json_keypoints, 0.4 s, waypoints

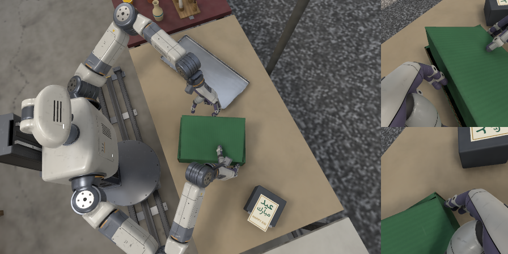R 601 -160 89, 36 70 -62, 51 -71 -50, 96, tips 16 -11 123, 21 104 125, 4 106 125, -13 107 121, -28 103 103. L 541 37 132, -31 -34 -89, -92 34 19, 73, tips 15 -3 124, 23 -91 125, 7 -91 125, -10 -40 66, -21 -39 60. Base. Camera 452 -320 1029, 2 32 -95, 98 -20 -4
{"right": {"points": [557.9, -243.3, 163.5, 571.8, -118.9, 117.8, 630.5, -200.7, 60.2], "thumb": [15.7, -10.5, 122.5], "index": [21.4, 103.8, 124.9], "middle": [3.9, 106.4, 125.3], "ring": [-12.6, 107.0, 121.2], "little": [-27.7, 103.4, 102.7]}, "left": {"points": [577.4, 78.6, 238.7, 498.0, 53.0, 140.8, 583.3, 21.6, 123.6], "thumb": [15.1, -3.1, 124.1], "index": [23.3, -90.6, 125.3], "middle": [6.6, -90.7, 125.3], "ring": [-9.6, -39.9, 66.3], "little": [-20.8, -39.0, 59.8]}, "base": [0.0, 0.0, 0.000]}

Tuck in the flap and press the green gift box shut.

{"right": {"points": [558.2, -242.2, 155.0, 574.2, -122.5, 103.2, 630.8, -198.9, 54.4], "thumb": [12.2, -7.3, 122.5], "index": [21.4, 105.7, 124.8], "middle": [3.6, 105.7, 125.0], "little": [-28.2, 104.3, 102.4]}, "left": {"points": [579.0, 83.4, 220.2, 499.5, 58.1, 122.3, 584.7, 26.5, 105.0], "thumb": [15.4, -2.4, 124.5], "index": [23.8, -90.7, 125.9], "middle": [5.8, -90.5, 125.3], "ring": [-9.6, -40.0, 66.6], "little": [-20.5, -39.0, 59.8]}, "base": [0.0, 0.1, 0.000]}
